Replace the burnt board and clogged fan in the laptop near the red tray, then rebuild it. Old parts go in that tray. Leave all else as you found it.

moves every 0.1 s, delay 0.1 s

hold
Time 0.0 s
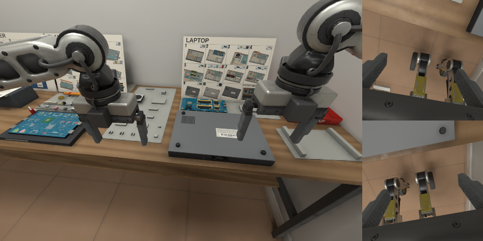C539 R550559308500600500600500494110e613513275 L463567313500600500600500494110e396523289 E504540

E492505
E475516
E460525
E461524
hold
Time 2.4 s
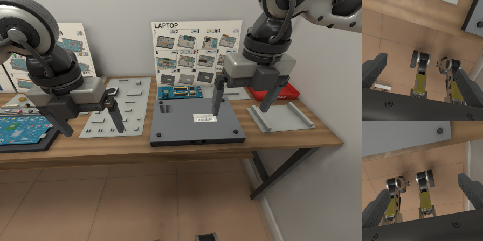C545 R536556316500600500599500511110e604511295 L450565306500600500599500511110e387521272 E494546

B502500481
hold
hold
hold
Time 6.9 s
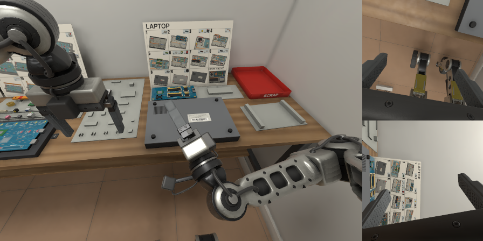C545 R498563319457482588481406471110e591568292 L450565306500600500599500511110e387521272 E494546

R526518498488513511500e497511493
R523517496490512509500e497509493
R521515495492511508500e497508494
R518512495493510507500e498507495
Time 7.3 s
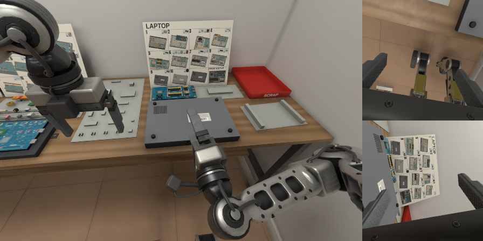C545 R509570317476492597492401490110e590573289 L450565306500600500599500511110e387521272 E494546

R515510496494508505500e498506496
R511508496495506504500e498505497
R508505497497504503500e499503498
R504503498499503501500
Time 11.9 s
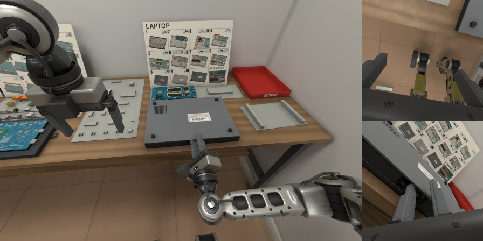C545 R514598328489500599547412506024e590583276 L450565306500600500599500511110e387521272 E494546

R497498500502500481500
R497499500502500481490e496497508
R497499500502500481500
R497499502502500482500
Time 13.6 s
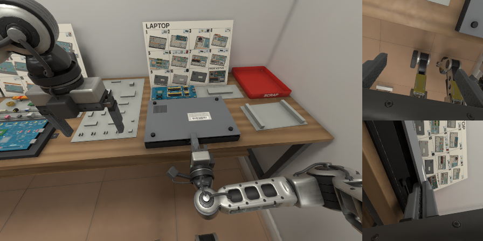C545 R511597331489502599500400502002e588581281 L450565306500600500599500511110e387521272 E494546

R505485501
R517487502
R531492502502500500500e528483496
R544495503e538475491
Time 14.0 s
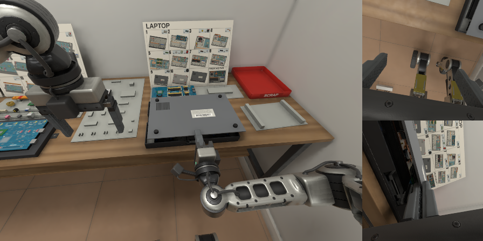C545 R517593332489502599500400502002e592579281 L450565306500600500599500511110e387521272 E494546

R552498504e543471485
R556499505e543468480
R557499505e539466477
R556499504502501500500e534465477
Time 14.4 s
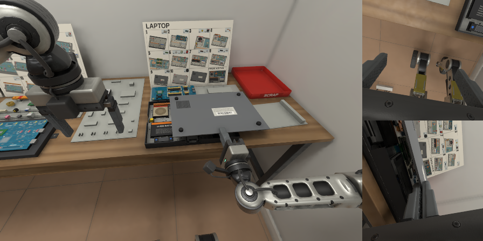C545 R539593334488501599500400501002e609566275 L450565306500600500599500511110e387521272 E494546

R557500504
R557499505
R557499504
R556499504
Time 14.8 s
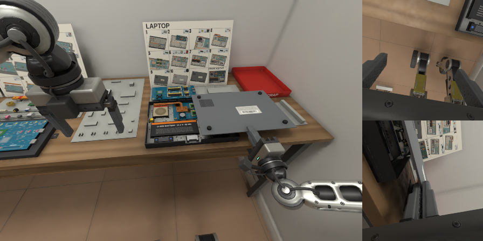C545 R563593336488501599500400501002e623551264 L450565306500600500599500511110e387521272 E494546

R556499505
R556499505
R554500504
R544504503
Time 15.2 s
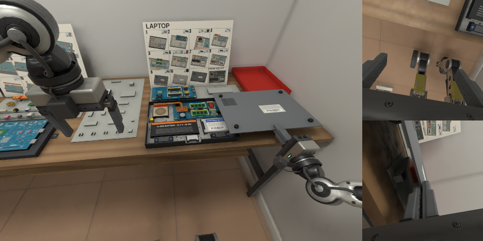C545 R587593338488501599500400501002e629538254 L450565306500600500599500511110e387521272 E494546

R532509502
R517516501
R506520500
R500516500501501500500
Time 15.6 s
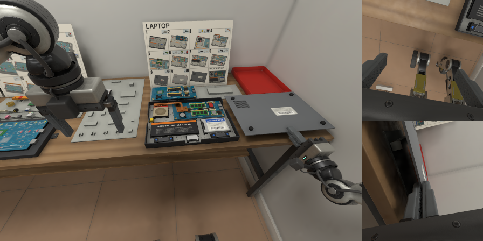C545 R599598339489500599500400500002e630536253 L450565306500600500599500511110e387521272 E494546

R500509500
R500504500
hold
hold
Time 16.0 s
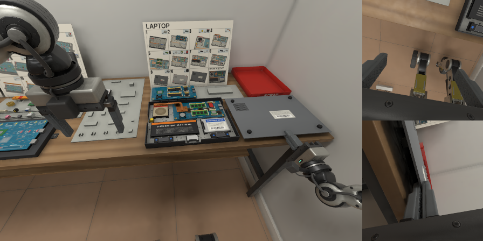C545 R599602339490499599500400499002e629540255 L450565306500600500599500511110e387521272 E494546

hold
hold
R500500500499499500510
hold
hold
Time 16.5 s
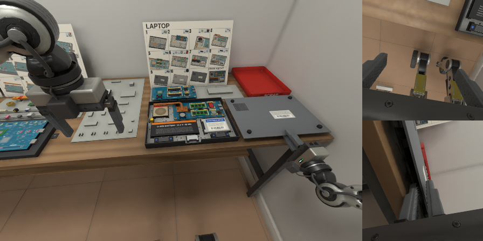C545 R599602339489500599500400500012e629540255 L450565306500600500599500511110e387521272 E494546

hold
R500500498
R501500491
R502500483
R502500480
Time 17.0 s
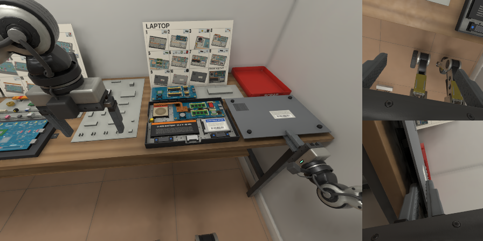C545 R599602337489500599500400500012e629540254 L450565306500600500599500511110e387521272 E494546

R502499481
R501500487
hold
R500500499
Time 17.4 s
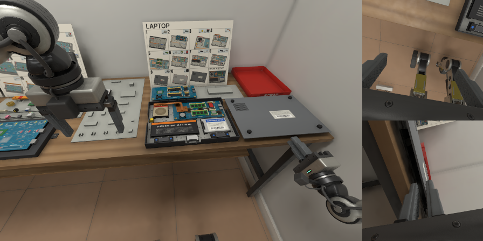C545 R600602330489500599500400500012e630537252 L450565306500600500599500511110e387521272 E494546

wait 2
L500500501500499500500
L499500505500496500500
L497501512500491499500
L494503520499485498500
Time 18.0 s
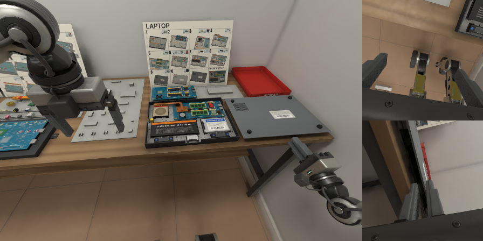C545 R600602329489500599500400500012e630537252 L449565307500600500599500513110e387521272 E494546

L490505528499478498500
L485506534499473498500
L480508538500468498500
L475511541500465499500
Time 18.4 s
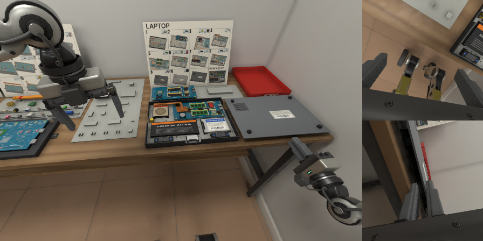C545 R600602329489500599500400500012e630537252 L445567319503600499590498543110e388523274 E494546

L470513541499463499500
L465515539499462500500
L461516535499462501500
L460516530500463502500
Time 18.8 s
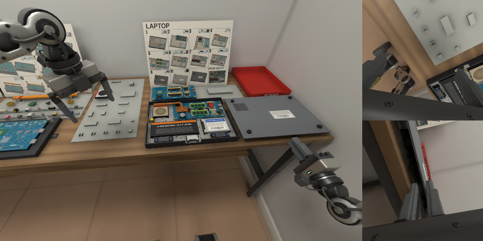C545 R600602329489500599500400500012e630537252 L432572336505600499555498584110e390525276 E494546

L460516525500466502500
L463514519500471503500
L469512514500477503500
L477509509500482502500
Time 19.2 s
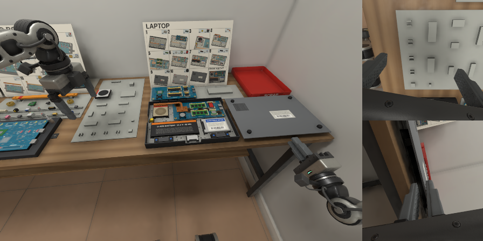C545 R600602329489500599500400500012e630537252 L415579347502600500507500600110e392527278 E494546

L484505505500489501500
L492502502501495501500
hold
hold
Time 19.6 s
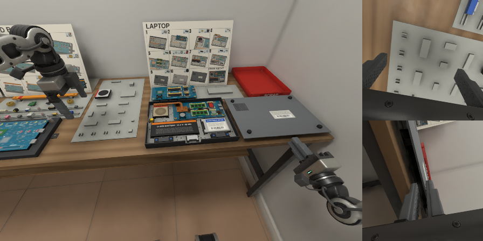C545 R600602329489500599500400500012e630537252 L408582349500600500489500599110e392528279 E494546

R500500500499500501540
R498499501495502502540
R495497503490505503540
R492496503486506504524
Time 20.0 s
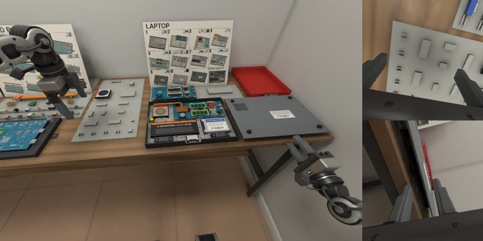C545 R600602329490503599501400503048e630536251 L408582349500600500489500599110e392528279 E494546

R492495503484506505500
R492495503483507505500
R491495503483507505500
R490496502483506505500
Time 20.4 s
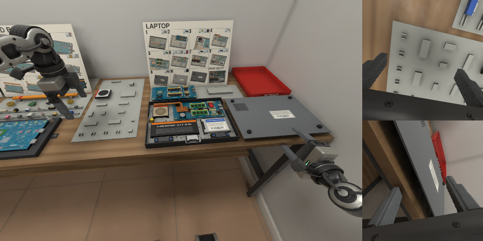C545 R597600331499525597509404525072e631529248 L408582349500600500489500599110e392528279 E494546

R491496502483507505500
R491495502483507505500
R490495502482507506500
R490496501482507506500
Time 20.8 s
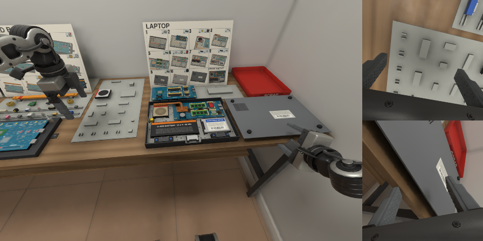C545 R592598332506549587520414547072e631526246 L408582349500600500489500599110e392528279 E494546

R490496500483507505500
R490496500483507505500
R489495500482507506500
R488495500482507506500
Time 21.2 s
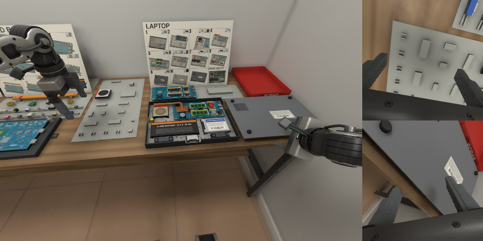C545 R588595332509570571531430565072e631527248 L408582349500600500489500599110e392528279 E494546

R487495499483507505500
R487495499483508505500
R485495499483508506500e494511526
R484495499483508506500
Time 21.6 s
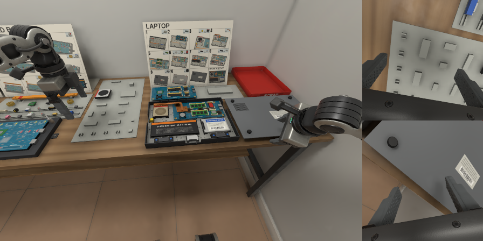C545 R583593332509586550544452576072e629532256 L408582349500600500489500599110e392528279 E494546

R483494498483508505500
R480494497483509505500
R477494498485510506500
R474495498486510506500
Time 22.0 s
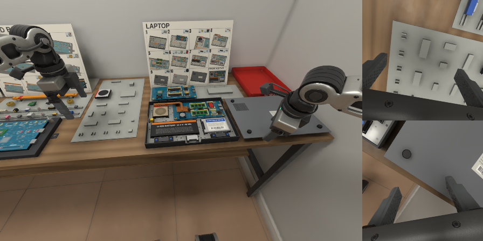C545 R575590331506597525557476579072e625537269 L408582349500600500489500599110e392528279 E494546

R471495497486510505500
R464496495488511504500
R457498494491513503500
R451501493495514502500
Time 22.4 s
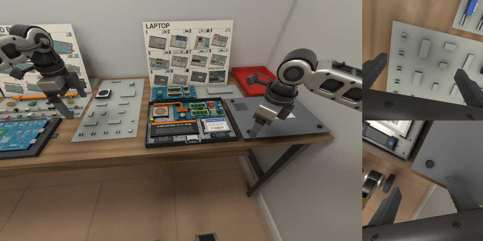C545 R562588330501600504570496572072e617541282 L408582349500600500489500599110e392528279 E494546

R446503492499514501500 L500502500500500500462
R444504491500514500500 L500508500
R444504491500514500500 L500516500
R445504492500514500500e460508526 L500521500
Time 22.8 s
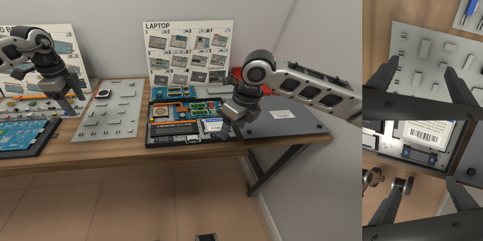C545 R539589326500600500583500556072e603546295 L408583349500600501489499599072e392529279 E494546

R445504492500514500500e457505524 L500522500
R444504492500514500500e456498523 L500517500
R444504491500514501500e454497520 L500511500
R445503491501514501500 L500505500
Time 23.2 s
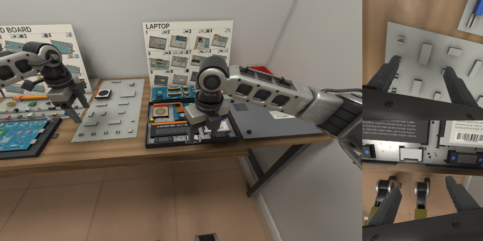C545 R515591322501600500593500537072e584549305 L408592349500600500489500599072e392532279 E494546

R446504492501513501500 L500502500
R451504492500512500500
R459503493500510500500
R472502496500507501500 L500500500
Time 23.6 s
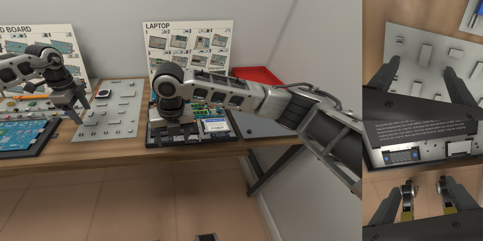C545 R492592318501600500598499518072e563549310 L408593349500600500489500599072e393533279 E494546

R485501498500504501500
R493500499
hold
R499500500
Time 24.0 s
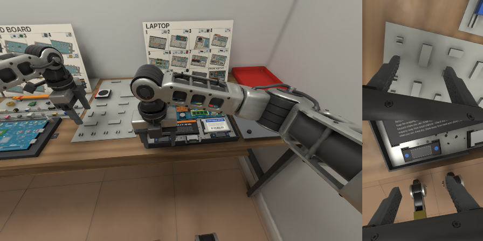C545 R484593317500600500599500511072e555550310 L408593349500600500489500599072e393533279 E494546

hold
hold
B503500500
B513500500
B527500500
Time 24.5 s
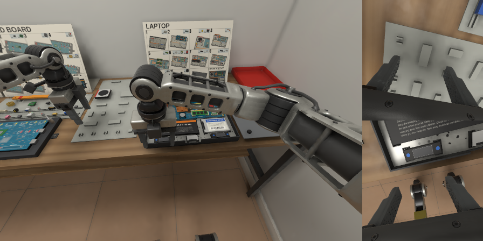C545 R484593317500600500599500511072e554550311 L408593349500600501489499599072e393533279 E494546

L500502502499500500500 B541500500
B552500500
B558500501
L500500500 B561500501
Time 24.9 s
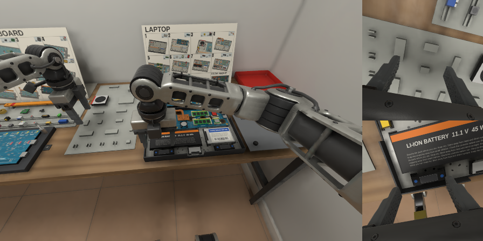C545 R484593317500600500599500511072e555550311 L408593349500600500489500599072e393533279 E494546

B560500501
B555500500
B546500500
B535500500
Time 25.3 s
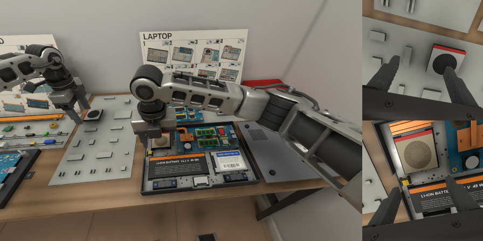C545 R484593317500600500599500511072e555550310 L408593349500600500489500599072e393533279 E494546

B522500500
hold
hold
R500500498 B500500500
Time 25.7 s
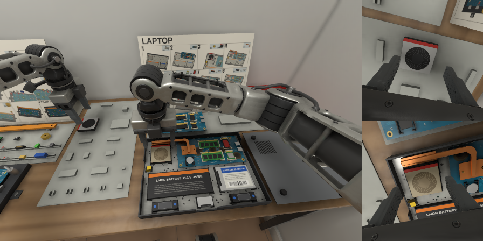C545 R484593317500600500599500511072e555550310 L408593349500600500489500599072e393533278 E494546

R501508498
R501517497
R501521495
R501520496
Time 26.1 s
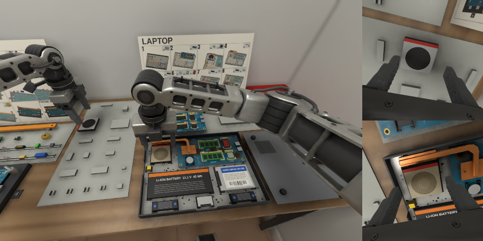C545 R484596316500600500599500511072e555552309 L408593349500600500489500599072e393533279 E494546

R501515499
R501509500
R500504500
hold
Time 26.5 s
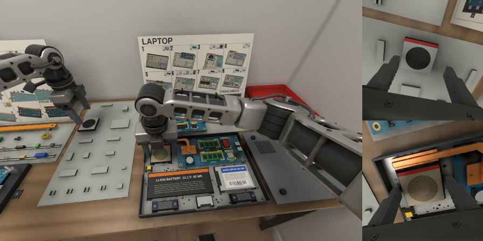C545 R484603315500600500599500511072e556555309 L408593349500600500489500599072e393533279 E494546

hold
R500500500500500500486
hold
hold
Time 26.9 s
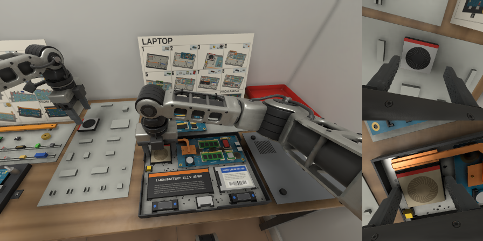C545 R484603315500600500599500511064e556555308 L408593349500600500489500599072e393533279 E494546

hold
hold
R500500500500500500495
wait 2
L501508497
L502516494
L501520494
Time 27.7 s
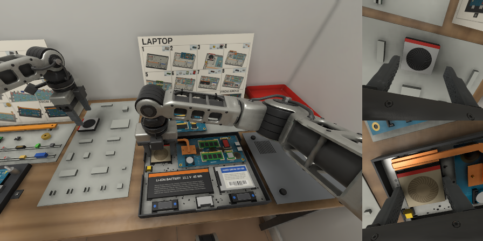C545 R484603315500600500599500511063e556555308 L408595348500600500489500599072e392533279 E494546

L501518496
L501513498
L500508499
L500504500
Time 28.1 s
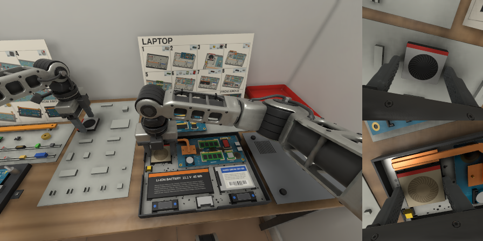C545 R484603315500600500599500511063e556555308 L409602347500600500489500599072e392536278 E494546

L500502500
hold
L500500500500500500486
hold
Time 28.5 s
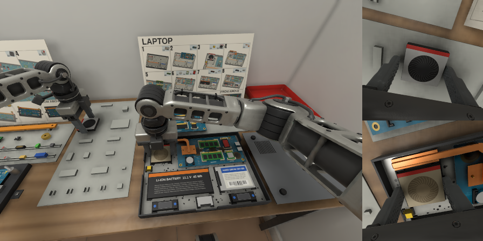C545 R484603315500600500599500511063e556555308 L409603347500600500489500599072e392537278 E494546

hold
hold
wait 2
R500492500 L500491500
R501483500 L501483500500501500500
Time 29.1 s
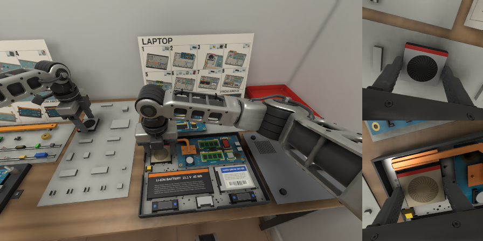C545 R484603315500600500599500511063e556555308 L409603347500600500489500599063e392537278 E494546

R505477501500502500500 L506478497500504500500
R512477504500504500500 L513480494500508500500
R526485508500508500500 L522487491500513500500
R540494513500512500500 L529496487499517500500
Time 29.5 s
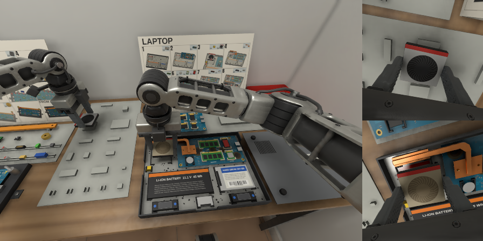C545 R488594316500600500600500507063e558552310 L413594345500600500498500600063e391534277 E494546

R549500515500515500500 L532500486499518500500
R552500516500516500500e547496491 L532500486500519500500
R554500517499516499500 L531500485500519500500
R554499518499517499500 L531500485500519500500
